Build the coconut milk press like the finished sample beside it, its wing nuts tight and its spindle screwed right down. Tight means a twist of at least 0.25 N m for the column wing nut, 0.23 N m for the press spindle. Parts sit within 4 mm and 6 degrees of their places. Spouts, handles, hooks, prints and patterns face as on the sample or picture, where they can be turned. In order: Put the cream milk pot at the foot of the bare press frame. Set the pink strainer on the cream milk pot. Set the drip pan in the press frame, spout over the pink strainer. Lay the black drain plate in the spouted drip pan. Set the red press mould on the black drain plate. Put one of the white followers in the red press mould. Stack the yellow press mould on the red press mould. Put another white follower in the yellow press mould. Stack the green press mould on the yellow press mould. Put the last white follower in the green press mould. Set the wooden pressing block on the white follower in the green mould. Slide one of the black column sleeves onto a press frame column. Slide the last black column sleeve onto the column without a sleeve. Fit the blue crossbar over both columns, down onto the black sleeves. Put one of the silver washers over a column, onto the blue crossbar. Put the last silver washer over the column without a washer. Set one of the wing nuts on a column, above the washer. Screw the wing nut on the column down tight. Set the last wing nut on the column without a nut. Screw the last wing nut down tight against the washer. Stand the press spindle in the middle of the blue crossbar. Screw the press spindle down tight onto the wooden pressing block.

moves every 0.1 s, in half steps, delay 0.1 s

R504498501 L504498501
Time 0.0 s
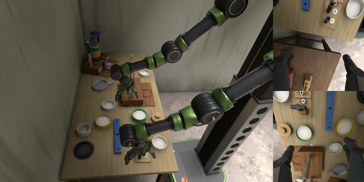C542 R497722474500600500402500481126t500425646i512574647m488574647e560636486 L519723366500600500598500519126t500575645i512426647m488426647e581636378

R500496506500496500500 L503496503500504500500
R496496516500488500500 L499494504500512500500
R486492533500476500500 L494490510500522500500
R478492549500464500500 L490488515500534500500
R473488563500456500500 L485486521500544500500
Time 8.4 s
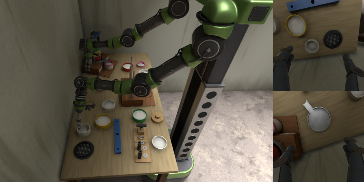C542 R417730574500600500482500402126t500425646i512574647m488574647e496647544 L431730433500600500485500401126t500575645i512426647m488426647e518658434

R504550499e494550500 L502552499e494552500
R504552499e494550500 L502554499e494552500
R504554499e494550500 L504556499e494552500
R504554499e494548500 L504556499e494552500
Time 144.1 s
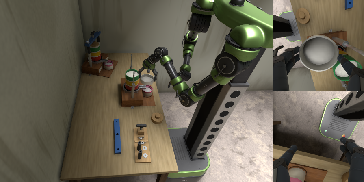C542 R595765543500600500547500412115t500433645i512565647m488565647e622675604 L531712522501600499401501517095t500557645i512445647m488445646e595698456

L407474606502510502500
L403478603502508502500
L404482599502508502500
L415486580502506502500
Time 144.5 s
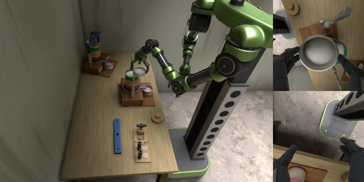C542 R595765543500600500547500412115t500433645i512565647m488565647e622675604 L516708540500600500402500522095t500557645i512445647m488445646e583687471

L434490561
L459494534
L482496515502502502500
hold
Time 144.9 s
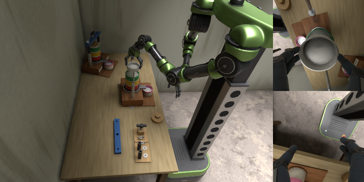C542 R595765543500600500547500412115t500433645i512565647m488565647e622675604 L506707550500600500403500524095t500557645i512445647m488445646e575676480

hold
hold
L502498498500500500500
L501504494
L499514486
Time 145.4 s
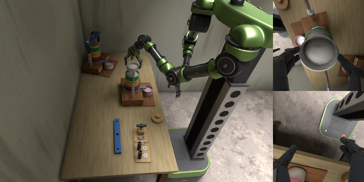C542 R595765543500600500547500412115t500433645i512565647m488565647e622675604 L505707550500600500403500525095t500557645i512445647m488445646e574676480

L500530480500500498500
L500544478
L500546480
L499538486
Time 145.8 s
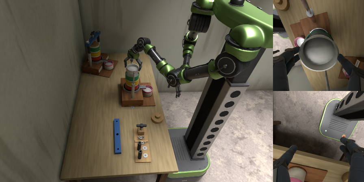C542 R595765543500600500547500412115t500433645i512565647m488565647e622675604 L505712547501600500403501525095t500557645i512445647m488445646e575677479

L501526494
L502520498
L502518498
L502518498
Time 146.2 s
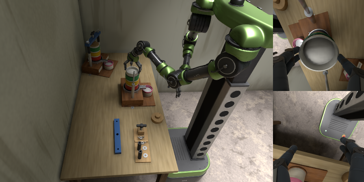C542 R595765543500600500547500412115t500433645i512565647m488565647e622675604 L505717547501600500403501525095t500557645i512445647m488445646e575679477

L502518498
L502518500
L504514499
L504508499
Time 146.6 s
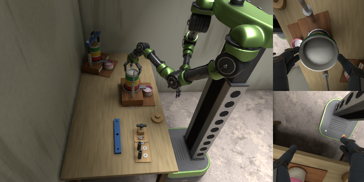C542 R595765543500600500547500412115t500433645i512565647m488565647e622675604 L505720547501600500403501525095t500557645i512445647m488445646e576680477

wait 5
L504498497
hold
hold
hold
Lt500489501i500508500m500508500
L502498498500502500500t500499500i500500501m500500501
Lt500502500i500499500m500499500
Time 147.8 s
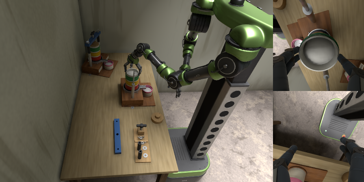C542 R595765543500600500547500412115t500433645i512565647m488565647e622675604 L505721547501600500403501525095t500558645i512445646m488445646e576680476

L502494498t500503500i500498500m500498500
L502480498t500504500i500497500m500497500
L507462495500498500500t500507500i500493500m500492500
L526442477t500507500i500492500m500492500
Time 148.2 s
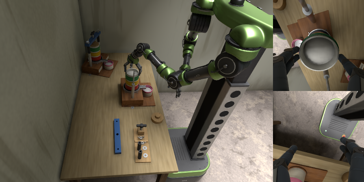C542 R595765543500600500547500412115t500433645i512565647m488565647e622675604 L505720546501600500403501526101t500561645i512442647m488442646e576680476

L553434456t500504500
L579448431500500502500
L595470416t500500501
L603496406500500502500
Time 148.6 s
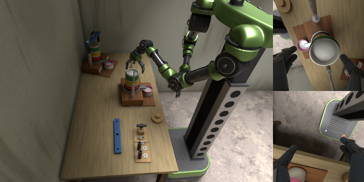C542 R595765543500600500547500412115t500433645i512565647m488565647e622675604 L511711541501600500403500525115t500567645i512435647m488435646e579684473

L605516404
L598538403
L588556401500500500500
L575570399
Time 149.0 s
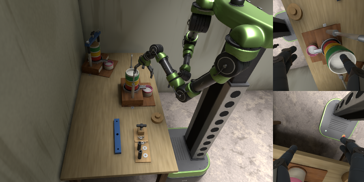C542 R595765543500600500547500412115t500433645i512565647m488565647e622675604 L527712527499600501403499525116t500567646i512435647m488435646e591695460

L563578399502502500500
L555586401
L551590401
L552592403
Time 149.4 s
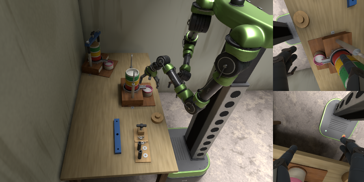C542 R595765543500600500547500412115t500433645i512565647m488565647e622675604 L537724511499600502403498525115t500567646i512435647m488435646e604703443

L554592405
L554594407500498498500
L557594409498498498500
L557594410
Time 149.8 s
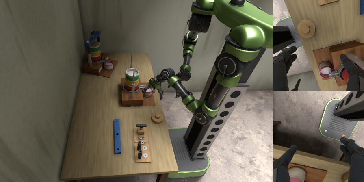C542 R595765543500600500547500412115t500433645i512565647m488565647e622675604 L546739496499600502403499525115t500567646i512435647m488435646e617705427

L556592415
L546578429498500500500
L537560445
L522536466498500500500
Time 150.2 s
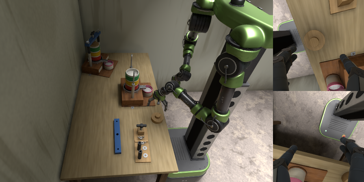C542 R595765543500600500547500412115t500433645i512565647m488565647e622675604 L554754483500600501403500525115t500567646i512435647m488435646e629703414

hold
hold
hold
hold
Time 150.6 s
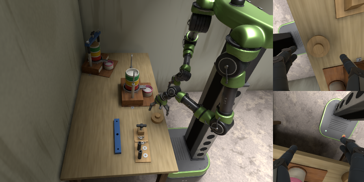C542 R595765543500600500547500412115t500433645i512565647m488565647e622675604 L557758478500600500403500525115t500567646i512435647m488435646e632702410

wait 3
L500500500
hold
L500500500
hold
hold
L502520502t500492500i500508500m500509500
L503540504t500489500i500512500m500512500
L503560504t500489500i500512500m500512500
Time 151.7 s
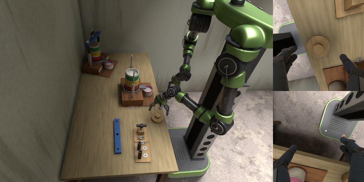C542 R595765543500600500547500412115t500433645i512565647m488565647e622675604 L557759479500600500403500525112t500565646i512436647m488436647e632702411

L502566502t500489500i500512500m500512500
L502558500t500489500i500512500m500512500
L502542500t500489500i500512500m500512500
L500524500t500489500i500510500m500505500
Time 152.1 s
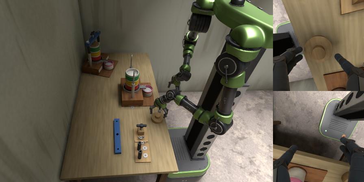C542 R595765543500600500547500412115t500433645i512565647m488565647e622675604 L557769479500600500403500525082t500551646i512452647m488452646e631703411

Lt500496500i500505500m500505500
L500504498t500496500i500504500m500504500
Lt500498499m500503500
Lt500491499i500507500m500506500
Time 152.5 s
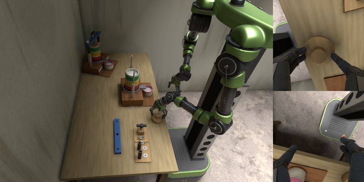C542 R595765543500600500547500412115t500433645i512565647m488565647e622675604 L557772479500600500403500525065t500542646i512461647m488460646e631703411

Lt500498500i500502500m500502500
Lt500498500i500503500m500503500
Lt500495500i500505500m500505500
Lt500495500
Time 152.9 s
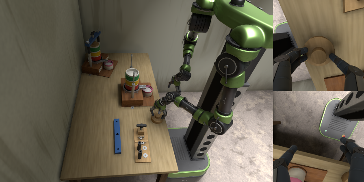C542 R595765543500600500547500412115t500433645i512565647m488565647e622675604 L557772479500600500403500525056t500537645i512465647m488463647e631703411

Lt500495500i500505500m500505500
Lt500495500i500505500m500505500
Lt500495500i500505500m500505500
Lt500495500i500505500m500505500
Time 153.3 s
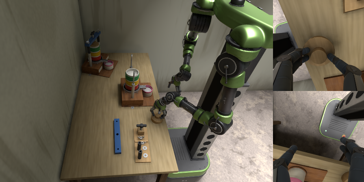C542 R595765543500600500547500412115t500433645i512565647m488565647e622675604 L557772479500600500403500525045t500532645i512470647m488469647e631703411

Lt500495500i500505500m500505500
Lt500501500i500505500m500505500
Lt500501500i500505500m500505500
Li500501500m500505500
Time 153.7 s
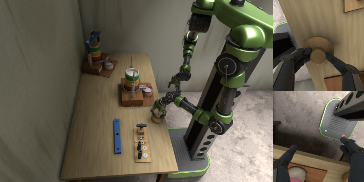C542 R595765543500600500547500412115t500433645i512565647m488565647e622675604 L557772479500600500403500525035t500527646i512475647m488475647e631703411

Lm500505500
Lt500496499i500504499m500502499
Lt500489497i500509497m500506498
hold
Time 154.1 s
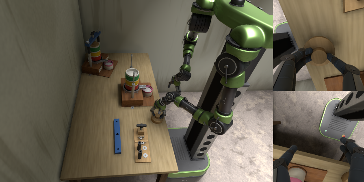C542 R595765543500600500547500412115t500433645i512565647m488565647e622675604 L557772479500600500403500525035t500529646i512477647m488478647e631703411

Lt500488497i500509498m500508498
L500488500i500509497m500509497
L500472500t500487496i500510497
L492446510m500510497
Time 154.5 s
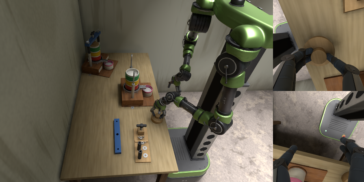C542 R595765543500600500547500412115t500433645i512565647m488565647e622675604 L557772479500600500403500525032t500527645i512478647m488478647e631703411

L476418523500502500500i500511497
L454402541500506500500t500486496m500511496
L439400556500508500500t500485495i500513496m500512496
L431402567500508500500t500484495i500514496m500513496
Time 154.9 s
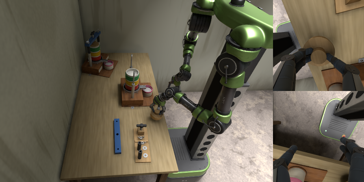C542 R595765543500600500547500412115t500433645i512565647m488565647e622675604 L554761482500600500403500525031t500527645i512478647m488478646e629703414

L428404574500508500500
L435402577500508500500
L443398577
L453394580500506500500
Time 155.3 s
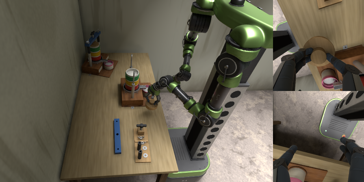C542 R595765543500600500547500412115t500433645i512565647m488565647e622675604 L543746494500600500405500530031t500526645i512478647m488478646e618705426

L462392580
L468390581500504500500
L470388581
L468388581502502500500
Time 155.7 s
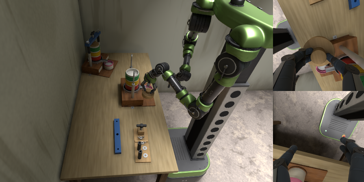C542 R595765543500600500547500412115t500433645i512565647m488565647e622675604 L536729507500600500405500532031t500526645i512478647m488478646e606703440

L466390583502502500500
L460396584
L451404588500502500500
L439420592500502500500
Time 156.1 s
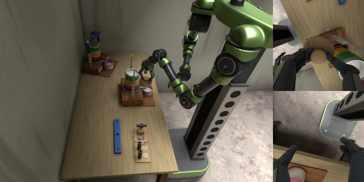C542 R595765543500600500547500412115t500433645i512565647m488565647e622675604 L530712520500600500406500534031t500526645i512478647m488478646e594698455

L430436596500504500500
L420454598
L414470599502504502500
L419482590502504502500
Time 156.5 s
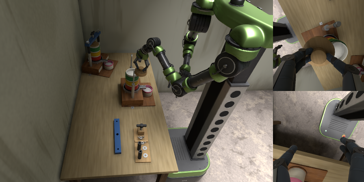C542 R595765543500600500547500412115t500433645i512565647m488565647e622675604 L519701536501600499406501535031t500526645i512478647m488478646e582687470

L434490571
L456494547
L476498525
hold
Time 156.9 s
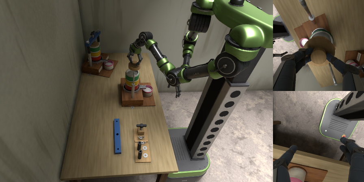C542 R595765543500600500547500412115t500433645i512565647m488565647e622675604 L507699549501600500407501537031t500526645i512478647m488478646e574676480

hold
L502498498
hold
hold
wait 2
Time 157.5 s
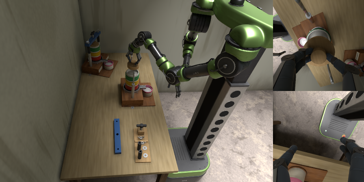C542 R595765543500600500547500412115t500433645i512565647m488565647e622675604 L506699550500600500407500537031t500526645i512478647m488478646e573675481

L504496497
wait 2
L502510487498500500500
L498524480496500501500
L498542476494500499500
L496548480
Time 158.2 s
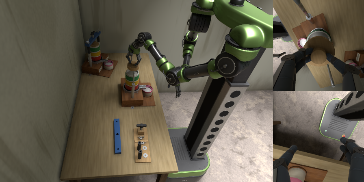C542 R595765543500600500547500412115t500433645i512565647m488565647e622675604 L506702548500600499407501537031t500526645i512478647m488478646e573676480

L499544486
L501532492
L501522496
L502518498
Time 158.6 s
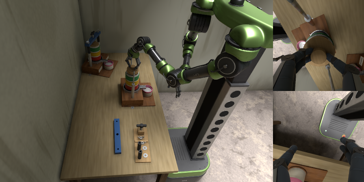C542 R595765543500600500547500412115t500433645i512565647m488565647e622675604 L505709546501600497407502537031t500526645i512478647m488478646e574678478

L502522500
L504528497i500515495
L502528500
L502526500
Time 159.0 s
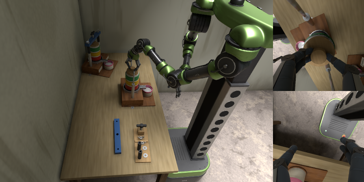C542 R595765543500600500547500412115t500433645i512565647m488565647e622675604 L505713546501600497407502537031t500526645i512478647m488478646e575679477

hold
hold
hold
hold
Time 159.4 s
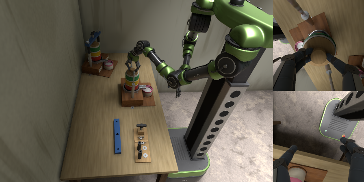C542 R595765543500600500547500412115t500433645i512565647m488565647e622675604 L505716546501600497407502537031t500526645i512478647m488478646e575679477

L502498498t500488497i500511496m500510497
Lt500496499i500504499m500504499
L502498498500498500500t500501500i500499500m500499500
L502492498t500502500i500498500m500498500
L504476497500500500500t500503500i500497500m500497500
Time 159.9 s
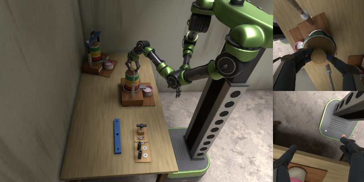C542 R595765543500600500547500412115t500433645i512565647m488565647e622675604 L505716546501600497407502537033t500528645i512478647m488477646e575679477

L507458495t500504500i500496500m500496500
L526438475500500502500t500508500i500490500m500490500
L550430450499498504500t500505500
L574440424499496504500m500494500
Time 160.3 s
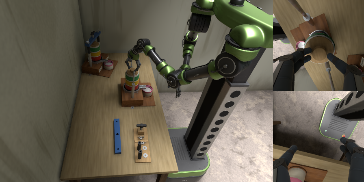C542 R595765543500600500547500412115t500433645i512565647m488565647e622675604 L506710546500600497407501536043t500533645i512472647m488472647e575679477

L591458406499494506500
L597478393499492504500
L595490383499490504500
L583502375498488502500t500500501
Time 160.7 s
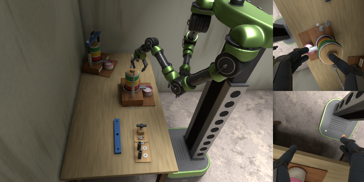C542 R595765543500600500547500412115t500433645i512565647m488565647e622675604 L518703533497600498406498534052t500535645i512466647m488466647e584688469

L572514369500486500500
L553528364500482498500
L536538361499478496500
L519546358499476496500
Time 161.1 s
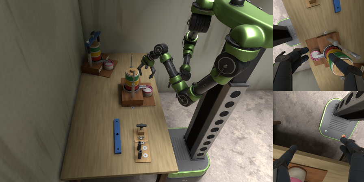C542 R595765543500600500547500412115t500433645i512565647m488565647e622675604 L530704513496600498404497527052t500535646i512466647m488466647e594698455

L509550360500474498500
L501556362502472500500
L496560365502472500500
L490562366502472500500
